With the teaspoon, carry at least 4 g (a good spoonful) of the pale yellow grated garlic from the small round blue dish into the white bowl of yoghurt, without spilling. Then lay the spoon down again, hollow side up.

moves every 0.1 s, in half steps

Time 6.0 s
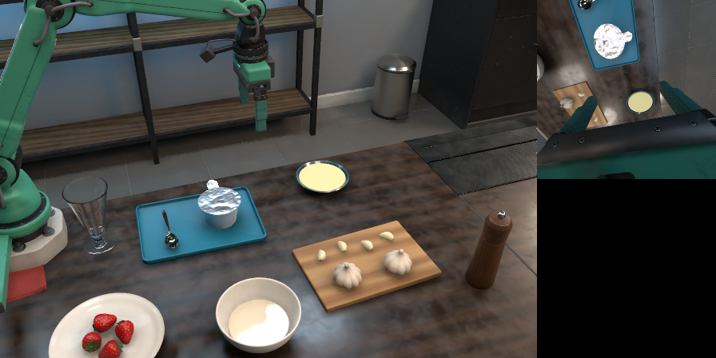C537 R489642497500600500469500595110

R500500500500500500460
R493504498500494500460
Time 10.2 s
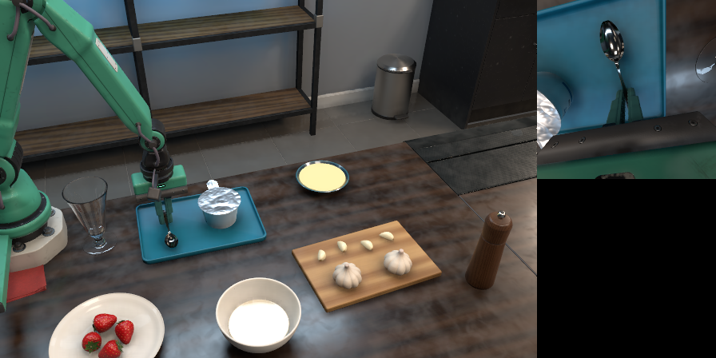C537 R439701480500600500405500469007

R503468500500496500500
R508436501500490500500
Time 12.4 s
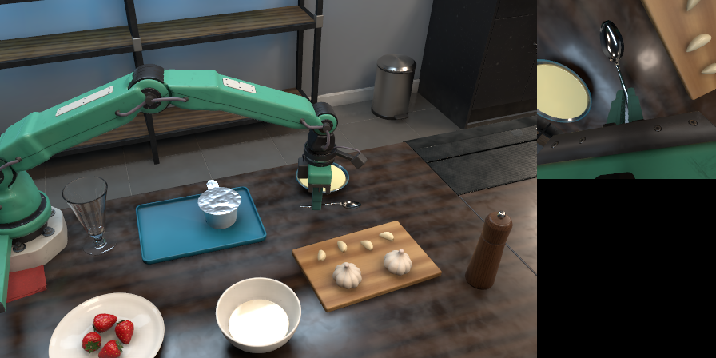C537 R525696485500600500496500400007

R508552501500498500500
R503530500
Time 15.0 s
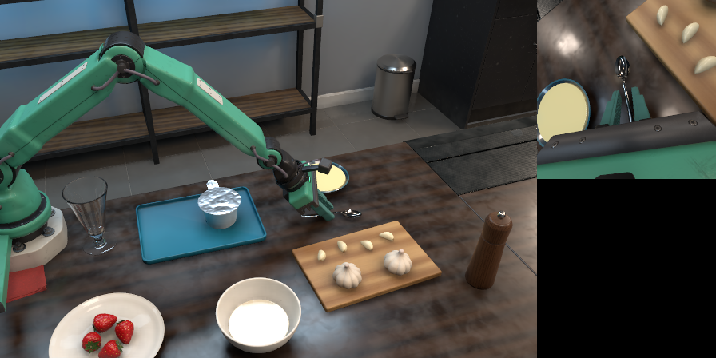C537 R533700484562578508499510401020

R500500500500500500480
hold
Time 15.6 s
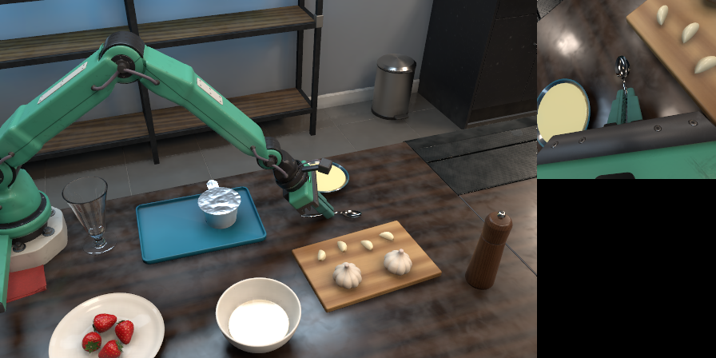C537 R533700484561578508499510401005

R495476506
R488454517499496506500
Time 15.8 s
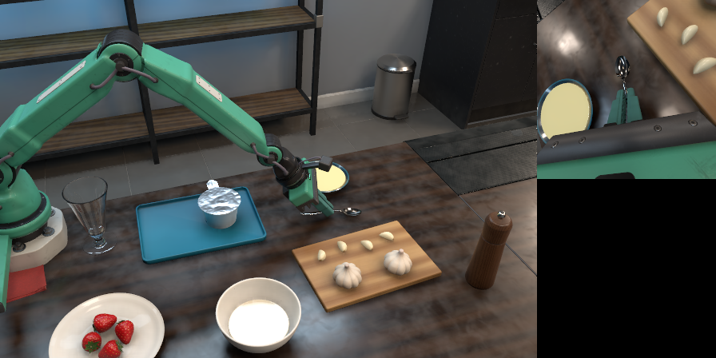C537 R532698485561579508499510401005

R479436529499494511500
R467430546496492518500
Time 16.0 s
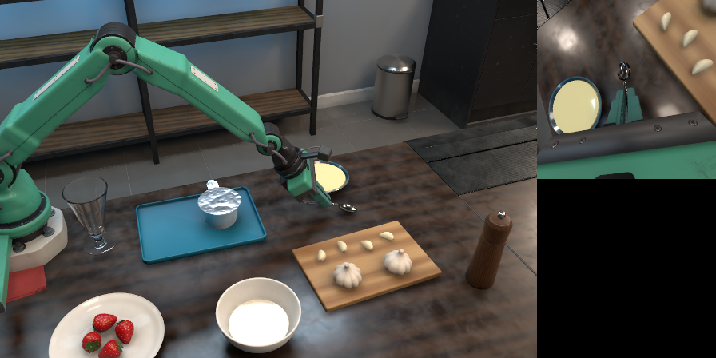C537 R530692488558581508501510400007

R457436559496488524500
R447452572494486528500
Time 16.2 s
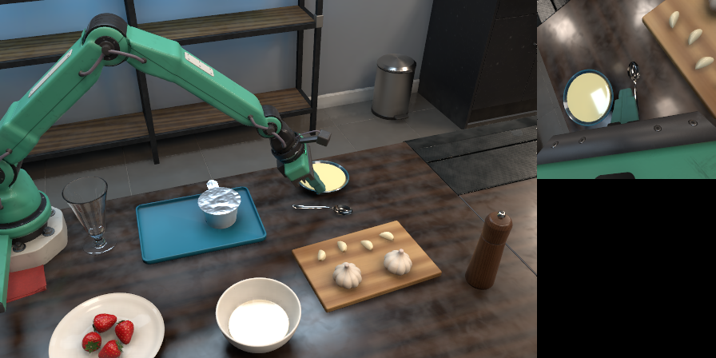C537 R526687493552585509504509400000

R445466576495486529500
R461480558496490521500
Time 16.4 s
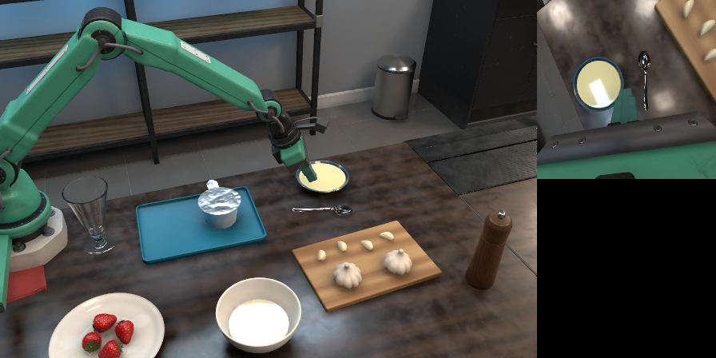C537 R522684499544589510507508401000

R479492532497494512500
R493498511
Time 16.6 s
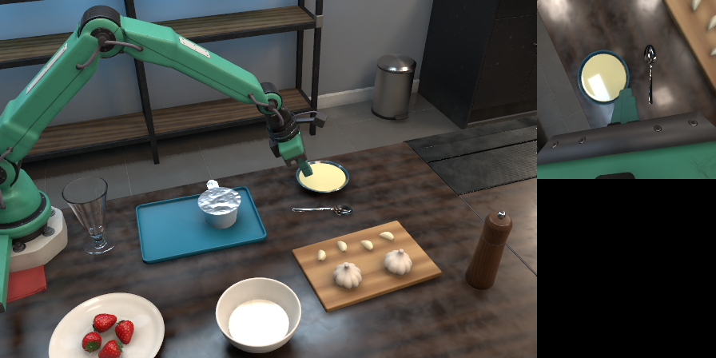C537 R520683501541591510508507401000

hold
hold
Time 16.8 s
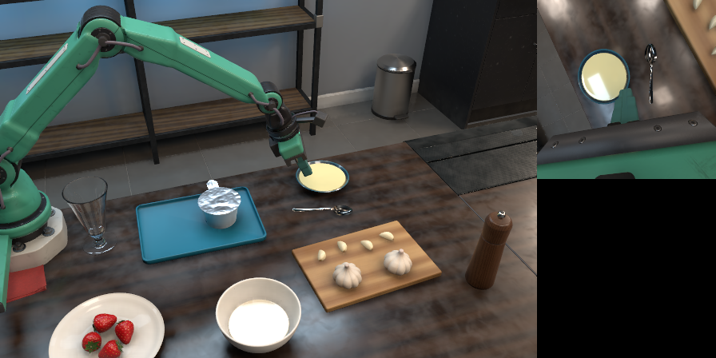C537 R520683501540591510509507401000

R505508491501502494520
R511516479503504490500
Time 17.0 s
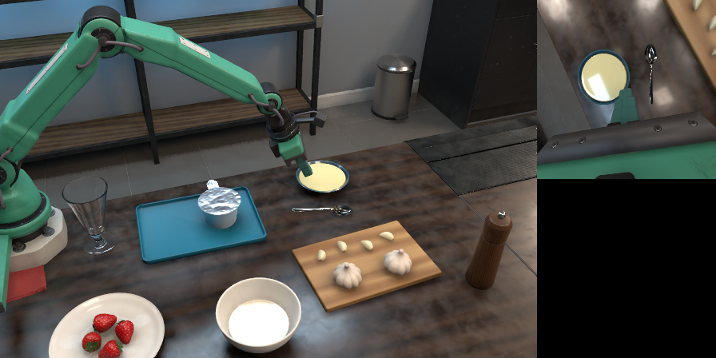C537 R521684501542590510508507401000

R519528462504508482500
R524536453504510476500
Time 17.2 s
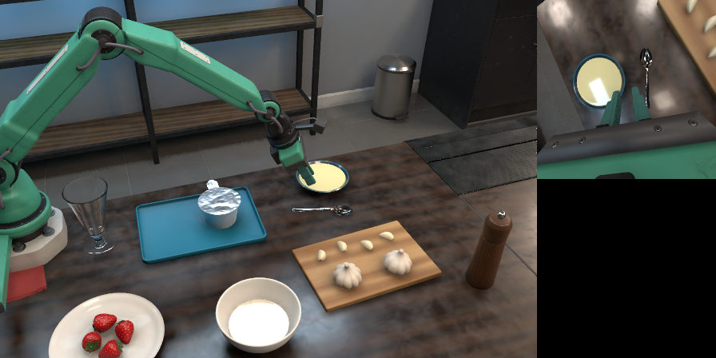C537 R522686498547588510506508401020

R528544448506510472500
R526546449505510474500
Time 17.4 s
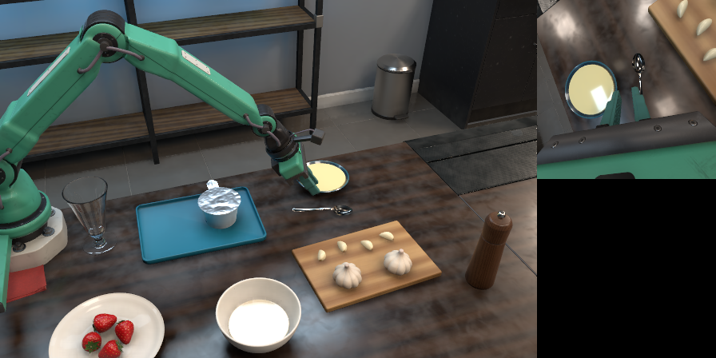C537 R525690493554584510504509401020

R521544458504508479500
R515542473502504486500
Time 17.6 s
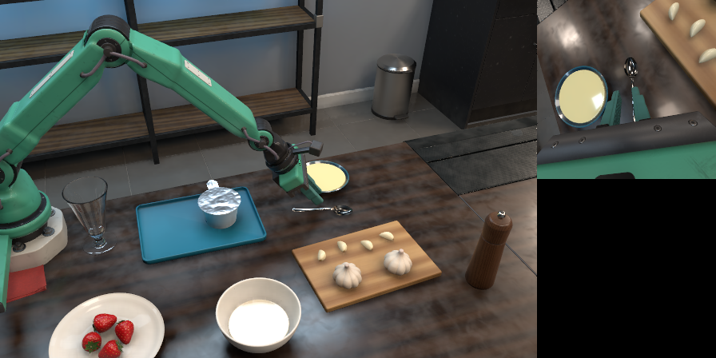C537 R527694490559580510502510401020

R507538487
R502534493
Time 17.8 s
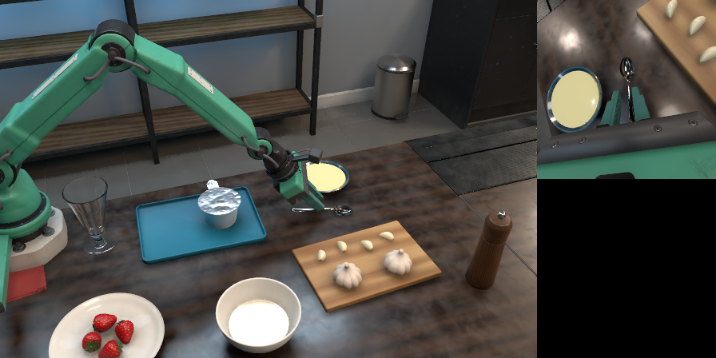C537 R527697489561579509502510401020

R500524497
R499518498
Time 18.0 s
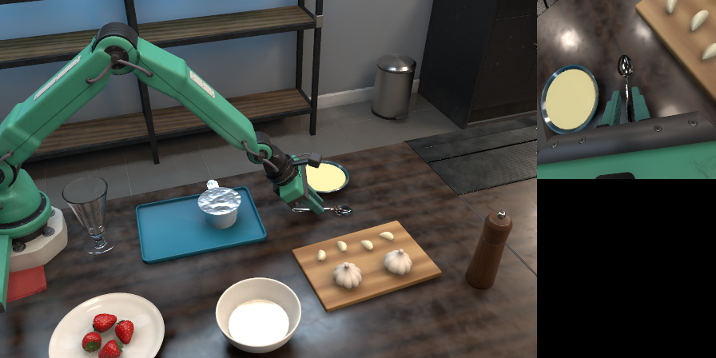C537 R527699489561579509502510401020

hold
R500504500
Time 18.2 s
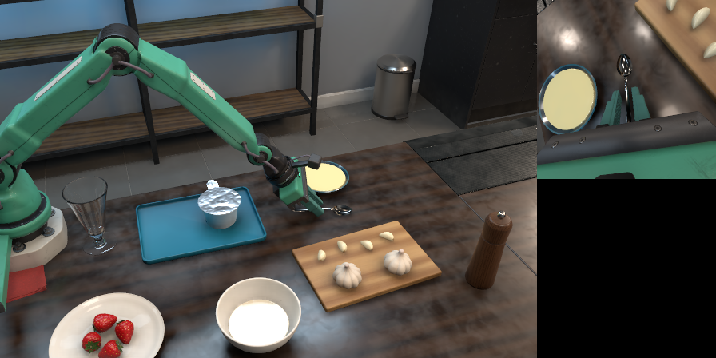C537 R527700489561579509502510401020

hold
hold
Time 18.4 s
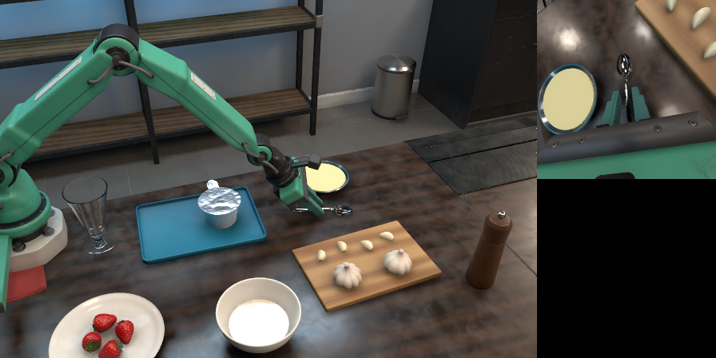C537 R527700489561579509502510401020

R500500500500500500480
hold
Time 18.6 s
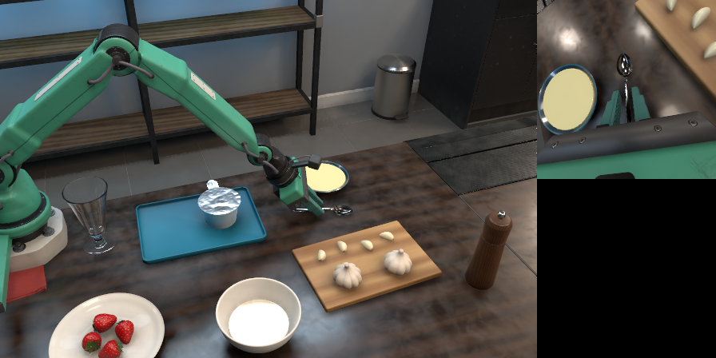C537 R527700489561579509502510401020

hold
hold
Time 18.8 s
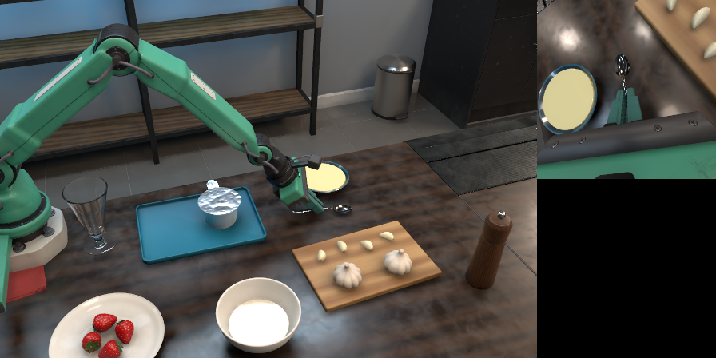C537 R527700489561579509502510401006

R500498500
R498490501
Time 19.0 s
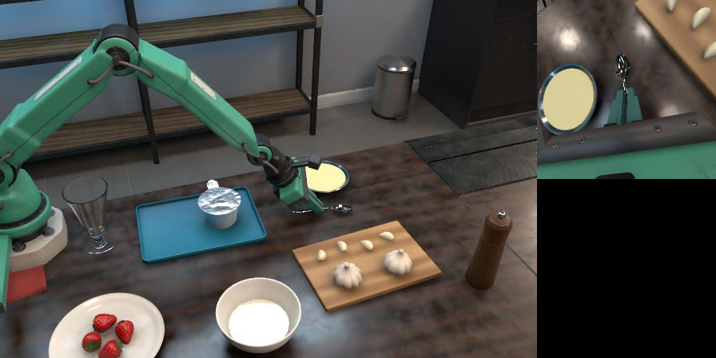C537 R527700489561579509502510401005

R496480505501500502500
R491460512499498506500
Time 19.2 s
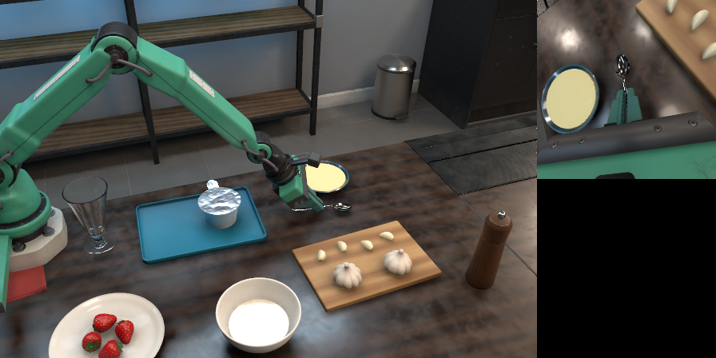C537 R527698489560579509502510401005

R486444521499496508500
R477434533497494515500
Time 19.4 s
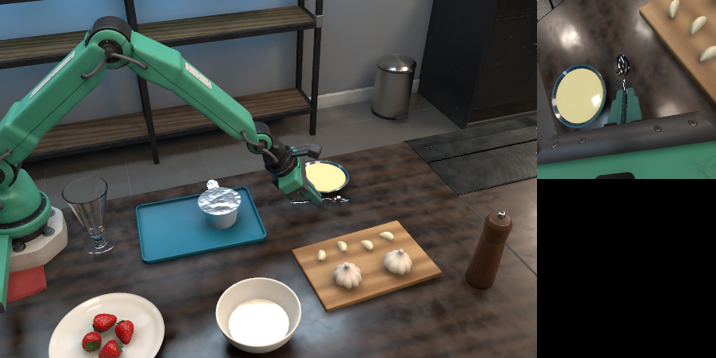C537 R526693491558581510503510401005

R470436546496492521500
R461446558495490526500
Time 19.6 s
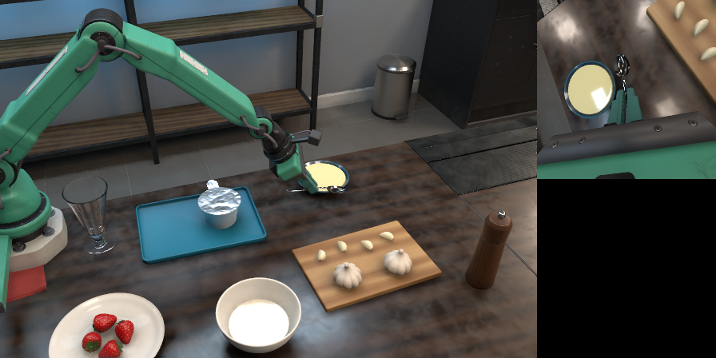C537 R523688495552585510505509401005

R457458566493488531500
R454470568492486532500
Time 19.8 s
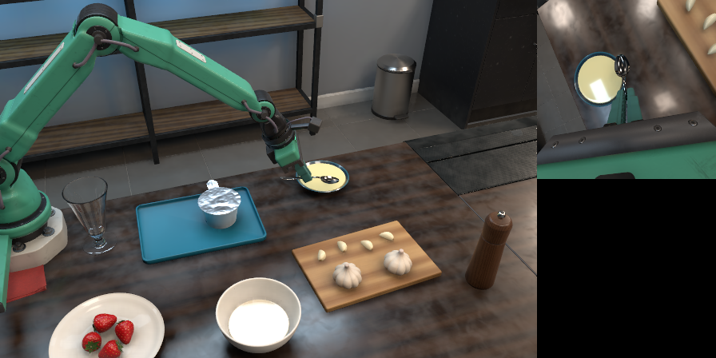C537 R519684500544589510508508401005

R454478571492486532500
R459482565492486529500
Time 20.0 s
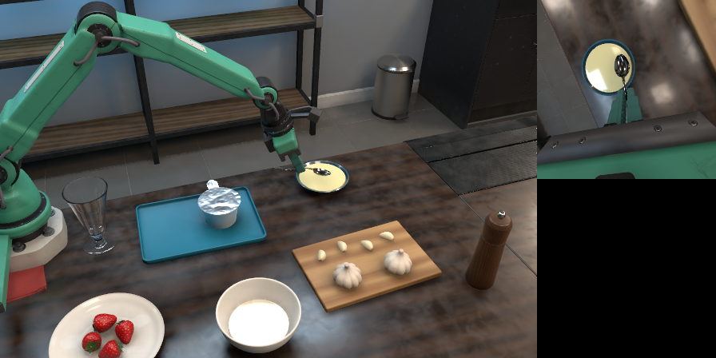C537 R515682506535593510512506401005

R466486554493488523500
R475490540495492516500
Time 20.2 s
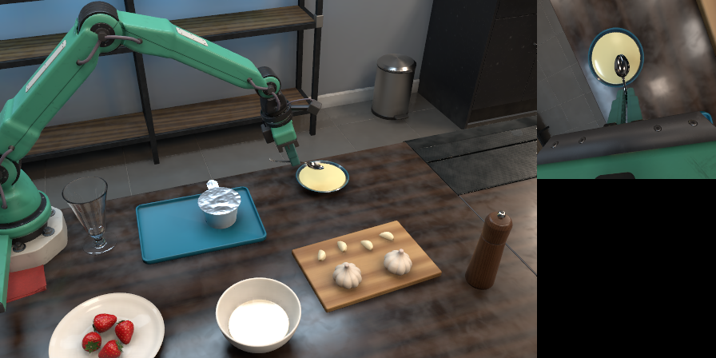C537 R513681510529595509515505401005

R484494525496496511500
R492498516
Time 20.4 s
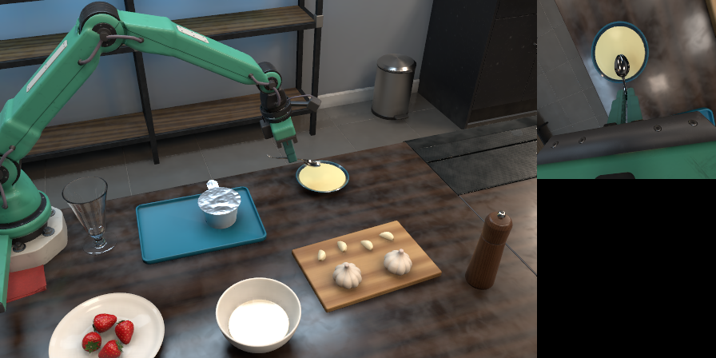C537 R511681513525596509516505401005

R498500507500498503500
R500500503
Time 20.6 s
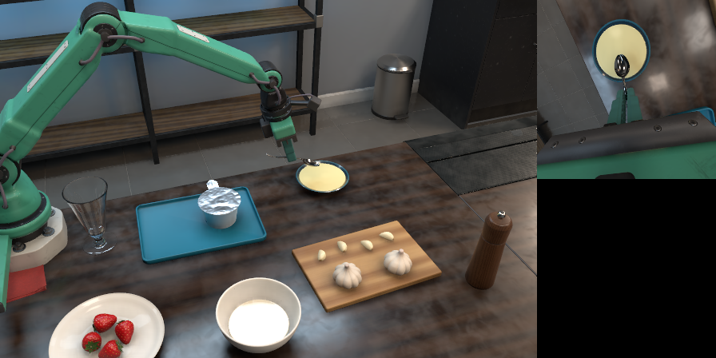C537 R511681513525596508516504401005

hold
hold
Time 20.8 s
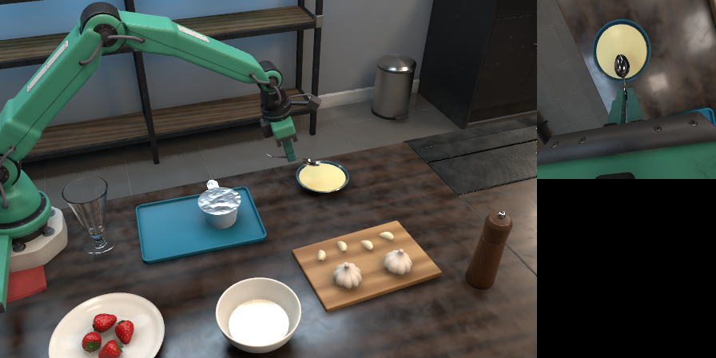C537 R511681513525597508516504401005

R496506498498500504500
R492514499497500510500
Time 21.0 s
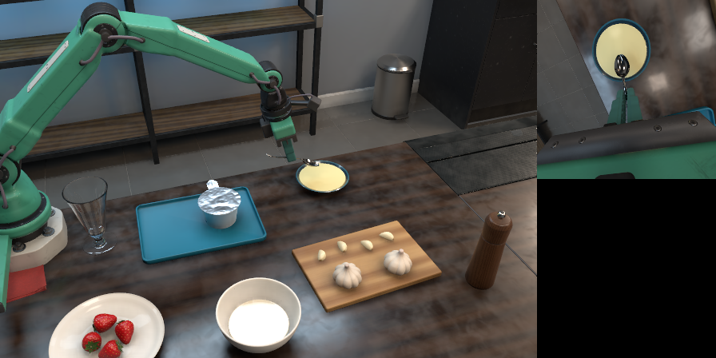C537 R511681513524597508516504401005

R484526499493500518500
R480536500493500521500
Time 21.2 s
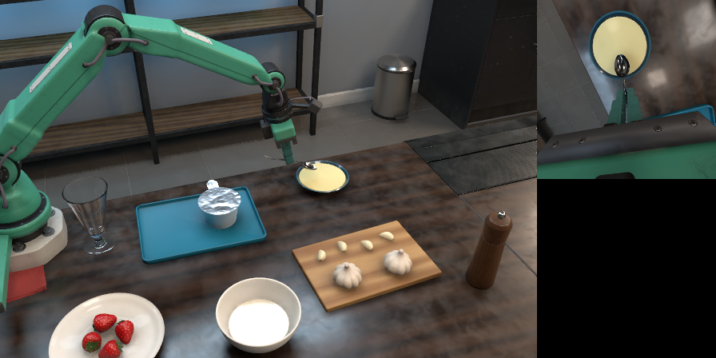C537 R510683513520598507516504401005

R483546501497500510500
R493552501502500493500
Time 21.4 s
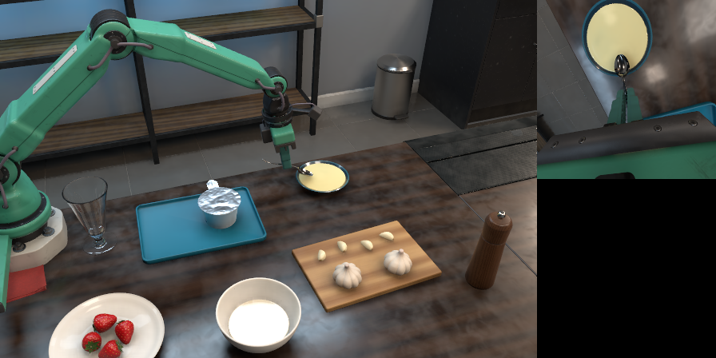C537 R508687513516599505516503401005

R514548502507500477500
R535538506511500469500
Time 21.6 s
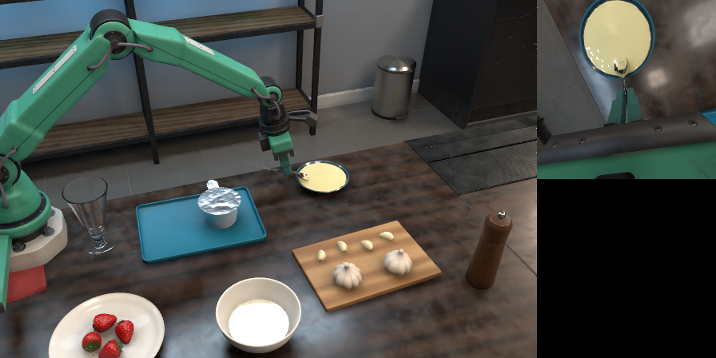C537 R509692513523597508516504401005

R553526510511500466500
R561518511511502469500
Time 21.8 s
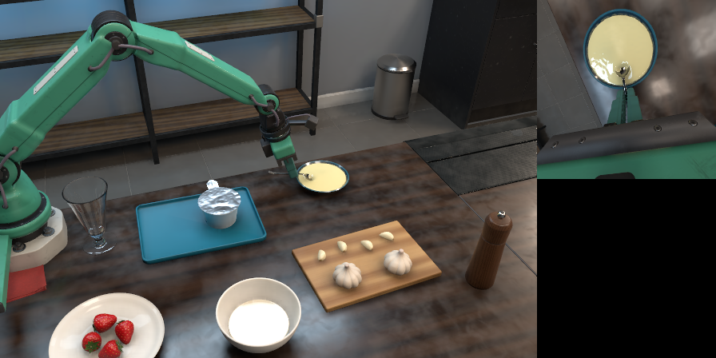C537 R514694514532594511517506402006

R565512513509502475500
R564508511507502479500
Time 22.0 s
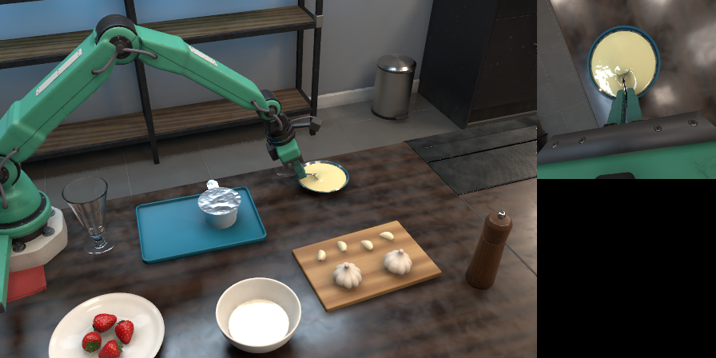C537 R519695515539591513516507402006

R550502509507502482500
R535500506507500479500
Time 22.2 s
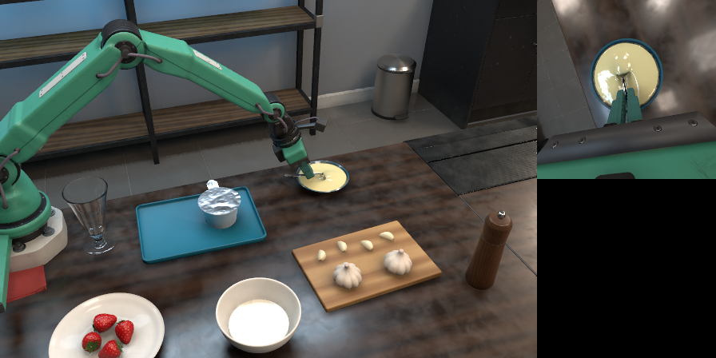C537 R524695516543589514516508402006

R518494504509500475500
R506492501508500471500
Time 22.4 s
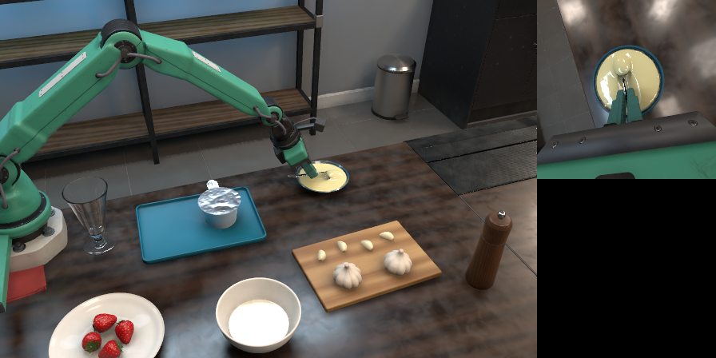C537 R525695516550585516517509402006

R496488498511500471500
R488486497509500475500
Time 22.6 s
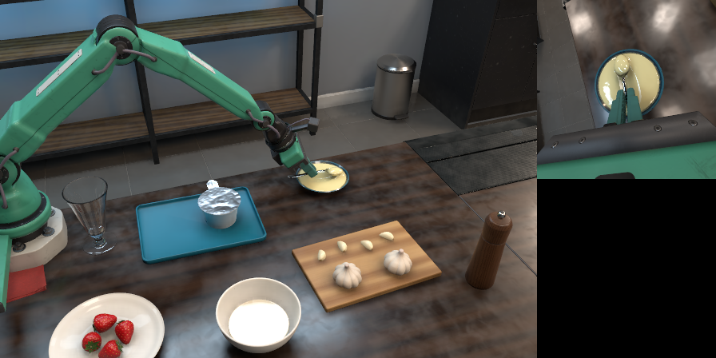C537 R525694516557580519518510402006

R485488497505500484500
R485488497
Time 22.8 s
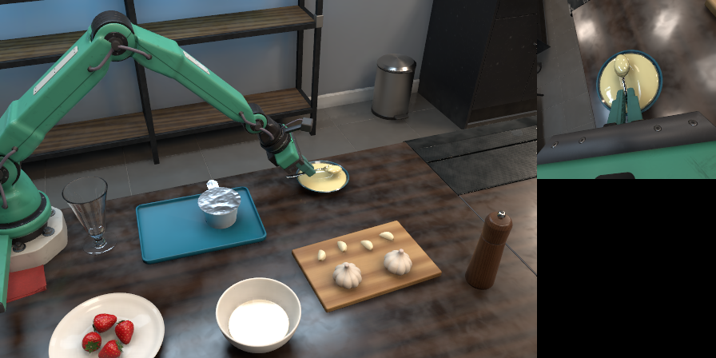C537 R523693516561577520518511402006

hold
hold
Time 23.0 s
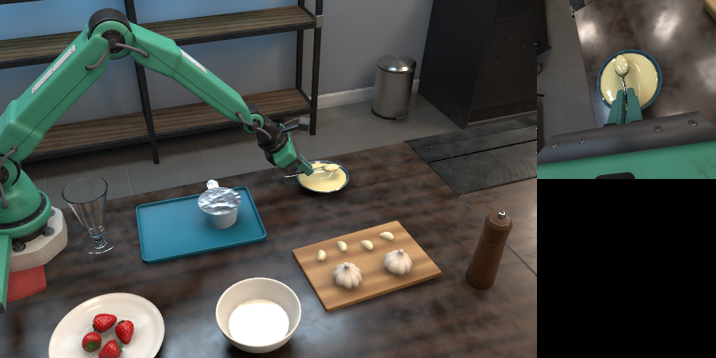C537 R523692516561576520519511402006

hold
hold
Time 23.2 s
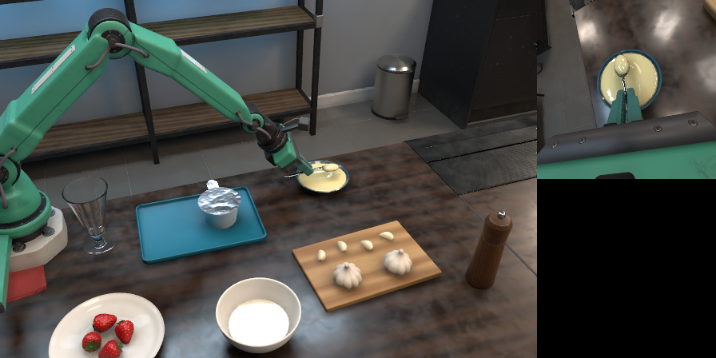C537 R523692516561577520519511402006

hold
hold
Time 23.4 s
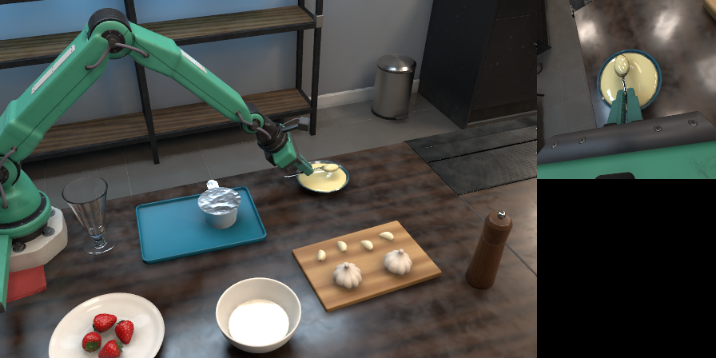C537 R523692516561577520519511402006

hold
hold
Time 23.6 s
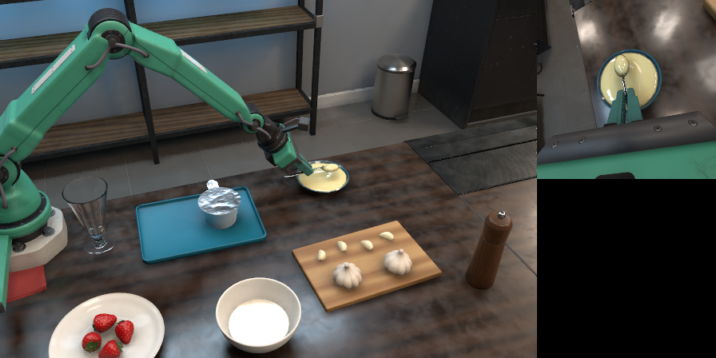C537 R523692516561577520519511402006

hold
R499494498
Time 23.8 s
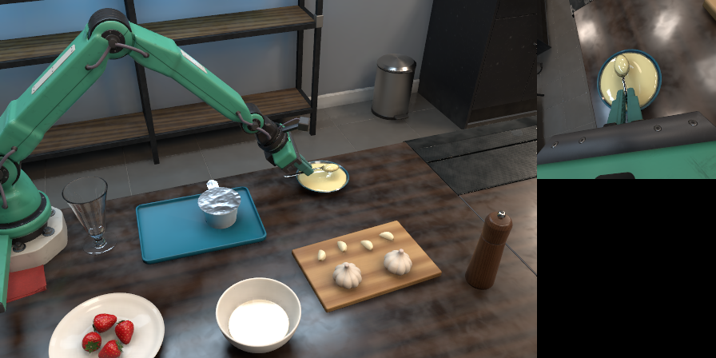C537 R523692516561577520519511402006

R496488495
R494474489500502500500
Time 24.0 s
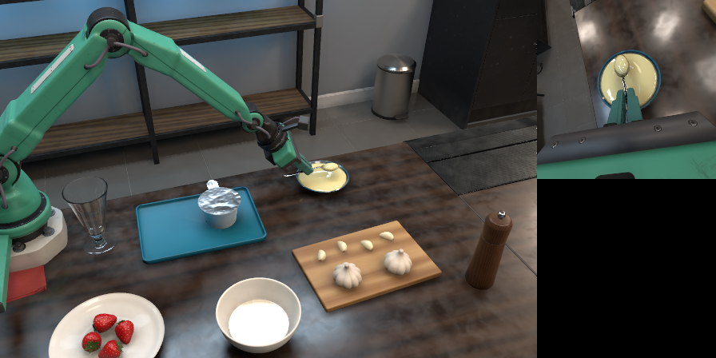C537 R522691515561577520518511402006

R492464481
R488450469500504500500
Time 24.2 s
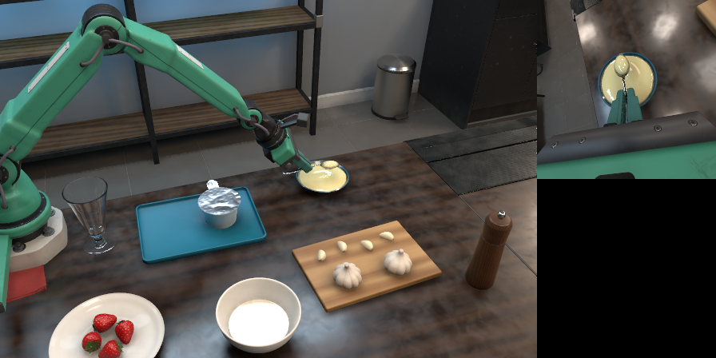C537 R522688513561577519518511402006

R483444455500506500500
R475444438500510500500
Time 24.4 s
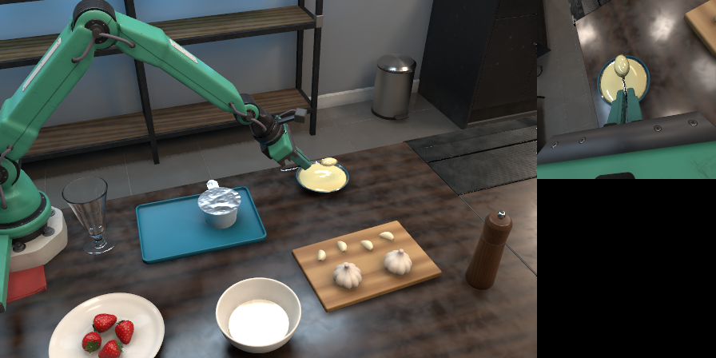C537 R520683510562576518516511402006

R470452425500512500500
R465468413500514503500
